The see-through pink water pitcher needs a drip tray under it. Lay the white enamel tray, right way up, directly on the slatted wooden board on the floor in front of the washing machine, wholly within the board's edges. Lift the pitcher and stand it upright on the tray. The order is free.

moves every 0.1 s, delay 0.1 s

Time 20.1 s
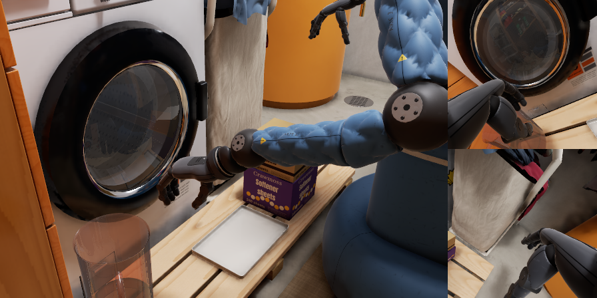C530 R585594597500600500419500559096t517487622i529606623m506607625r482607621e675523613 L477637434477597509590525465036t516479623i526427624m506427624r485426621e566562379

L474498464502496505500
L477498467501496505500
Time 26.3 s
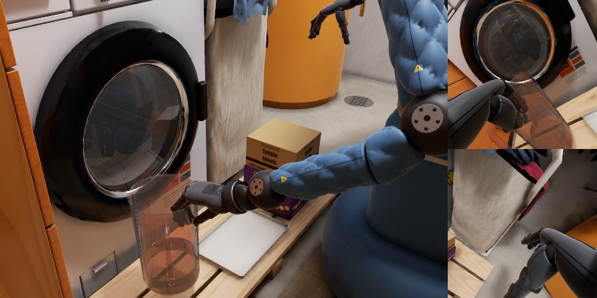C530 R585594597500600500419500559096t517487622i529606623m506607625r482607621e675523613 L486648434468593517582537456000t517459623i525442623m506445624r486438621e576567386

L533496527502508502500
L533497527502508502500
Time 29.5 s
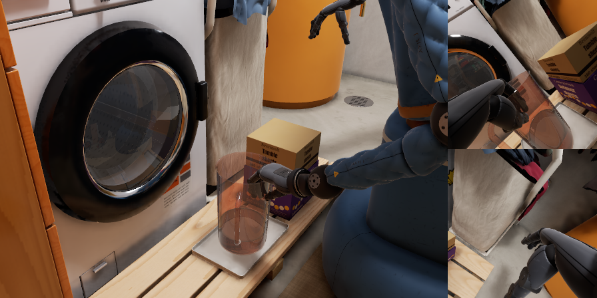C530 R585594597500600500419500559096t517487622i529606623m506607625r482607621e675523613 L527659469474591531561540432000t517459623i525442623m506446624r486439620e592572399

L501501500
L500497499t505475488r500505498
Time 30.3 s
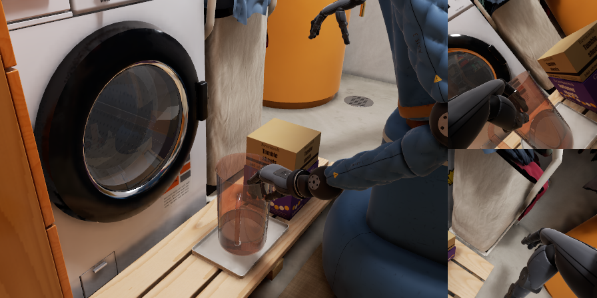C530 R585594597500600500419500559096t517487622i529606623m506607625r482607621e675523613 L527659469474591531561540432000t517459623i525442623m506446624r486439620e592572399

L500499500500500500500t502488495i500504499m500504498r500502499
Lt500501500i500499500m500499500r500499500
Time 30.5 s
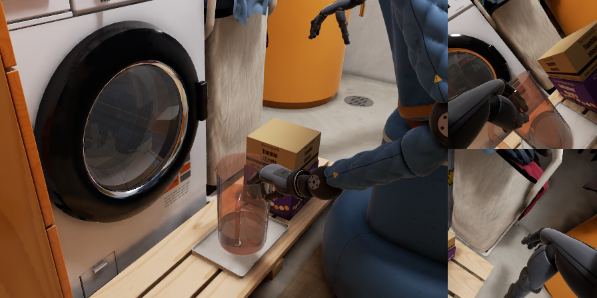C530 R585594597500600500419500559096t517487622i529606623m506607625r482607621e675523613 L527659469474592531561540432000t517459623i525442623m506446624r486439620e592572399

hold
Lt500501500i500498500m500498500r500498500
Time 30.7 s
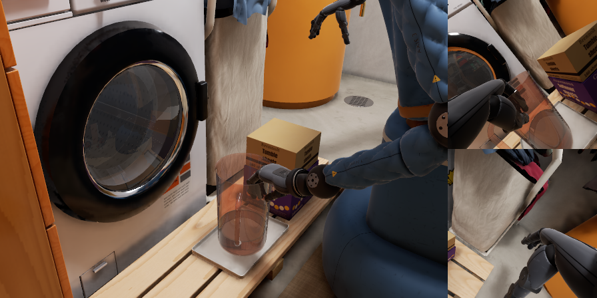C530 R585594597500600500419500559096t517487622i529606623m506607625r482607621e675523613 L526659469475592530562539432001t517460623i525441624m506445624r486439620e592572399

L501500499t500501500i500498500m500498500r500498500
Lt500502500i500497500m500497500r500496500
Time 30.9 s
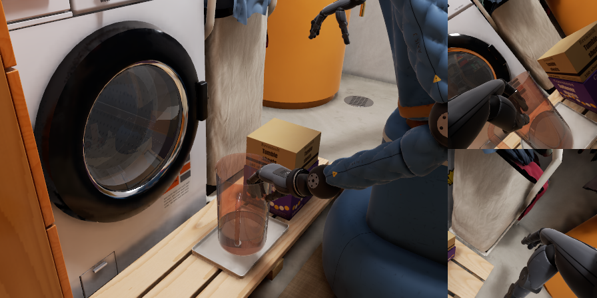C530 R585594597500600500419500559096t517487622i529606623m506607625r482607621e674523613 L527659469474592530561540432003t517462623i525440624m506444624r486438620e592572399

Lt500512500i501489501m500490500r499491500
Lt500512500i501487501m500490500r499493500
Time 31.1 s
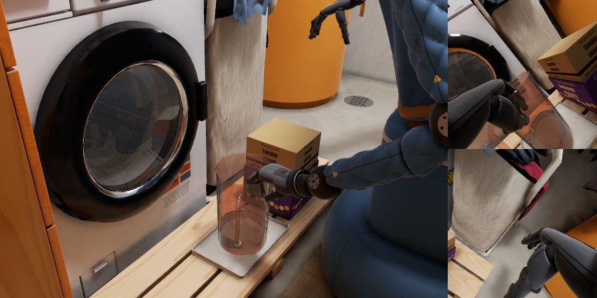C530 R585594597500600500419500559096t517487622i529606623m506607625r482607621e674523613 L527659469474592531561540432005t517462623i525438624m506443624r486436620e592572399

Lt500509500i501491500r500497501
Lt500503500i500499500m500498500r500502501
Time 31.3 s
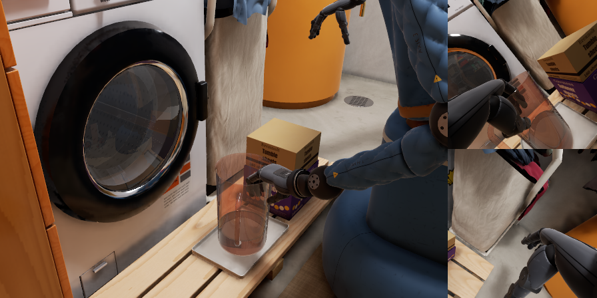C530 R585594597500600500419500559096t517487622i529606623m506607625r482607621e674523613 L527659469474592531561540432021t517471623i526430624m506435624r485430620e592572399

L500495500t500503500i500500501m500497500r500500501
L500489500i500502500r500500499
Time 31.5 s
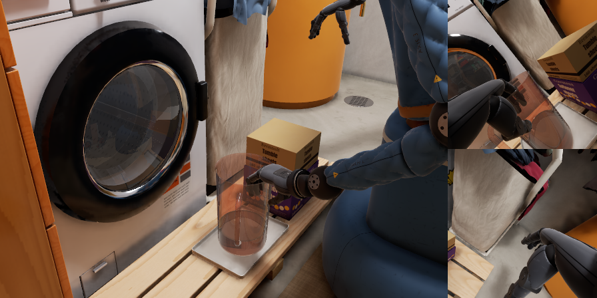C530 R585594597500600500419500559096t517487622i529606623m506607625r482607621e674523613 L527660469474592531561540432027t517474623i526427624m506433624r485430621e592572399

L500482500t500504500i500501500m500496500r500498500
L500474500t500502501i500502500m500498500r500499500
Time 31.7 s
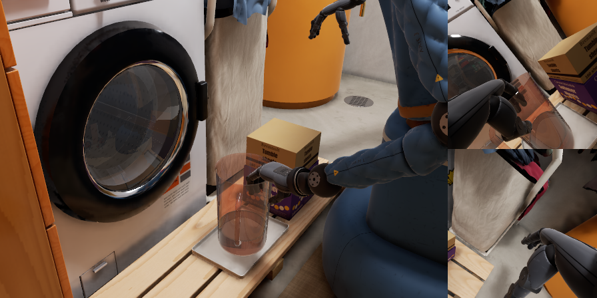C530 R585594597500600500419500559096t517487622i529606623m506607625r482607621e674523613 L527657469474592530561540432029t517475623i526427625m506431624r485430621e593571398

L501465499t500504500i500498500m500496500r500497500
L502458498t500501500i500499500m500499500r500499500
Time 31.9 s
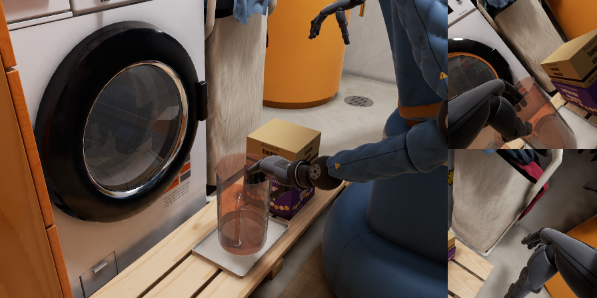C530 R585594597500600500419500559096t517487622i529606623m506607625r482607621e674523613 L527652469474592530561540432032t517477623i526429625m506429624r485429621e593569395

L503458497t500503500i500498500m500497500r500497500
L504464495t500501500m500499500r500499500
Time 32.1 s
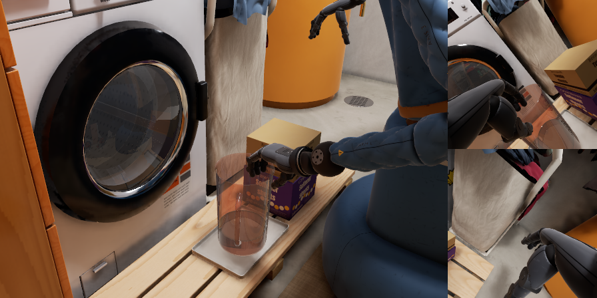C530 R585594597500600500419500559096t517487622i529606623m506607625r482607621e674523613 L527643469474592530561540432035t517479623i526427625m506428624r485428621e594564390

L505471494t500502500i500498500m500498500r500498500
L505478495i500499500
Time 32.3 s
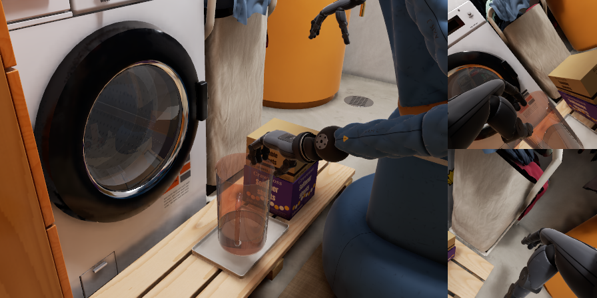C530 R585594597500600500419500559096t517487622i529606623m506607625r482607621e674523613 L528635468474592530561540432036t517480623i526427625m506426624r485427621e595560386

L503486496
hold
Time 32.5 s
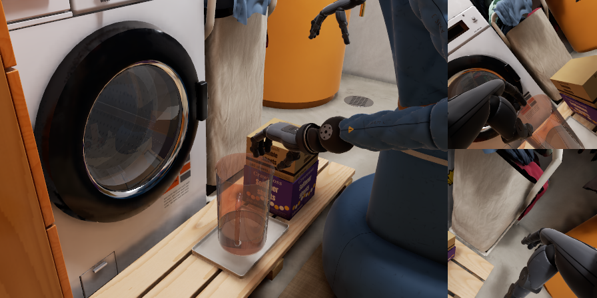C530 R585594597500600500419500559096t517487622i529606623m506607625r482607621e674523613 L529630467474592530561540432038t516480623i526426625m506426624r485426621e596556383

hold
L500499500
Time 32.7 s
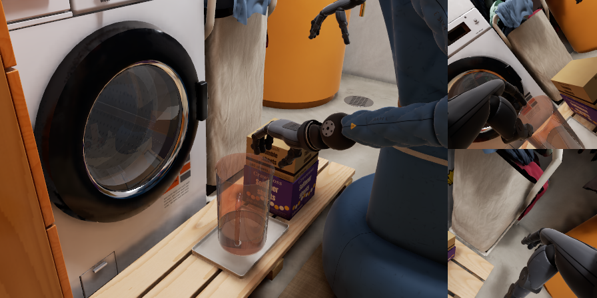C530 R585594597500600500419500559096t517487622i529606623m506607625r482607621e674523613 L529628466474592530561540432038t516481623i526426625m506425624r485426621e597555382

hold
hold
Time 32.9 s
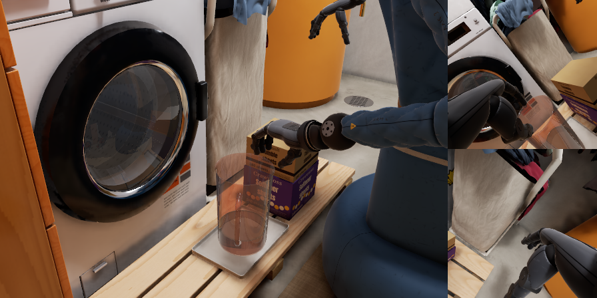C530 R585594597500600500419500559096t517487622i529606623m506607625r482607621e674523613 L529628466474592530561540432038t516481623i526426625m506425624r485426621e597555382

hold
hold
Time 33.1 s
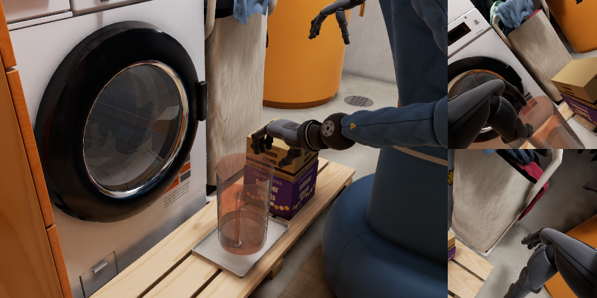C530 R585594597500600500419500559096t517487622i529606623m506607625r482607621e674523613 L529628466474592530561540432038t516481623i526426625m506425624r485426621e597555382

hold
hold
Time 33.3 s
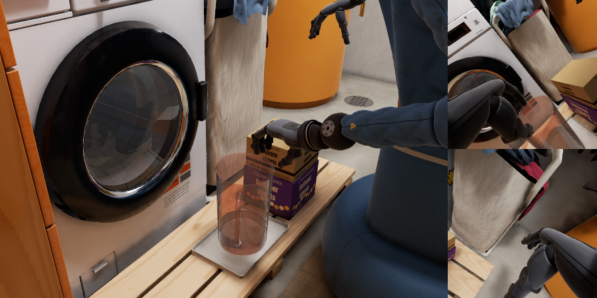C530 R585594597500600500419500559096t517487622i529606623m506607625r482607621e674523613 L529628466474592531561540432038t516481623i526426625m506425624r485426621e597555382

done
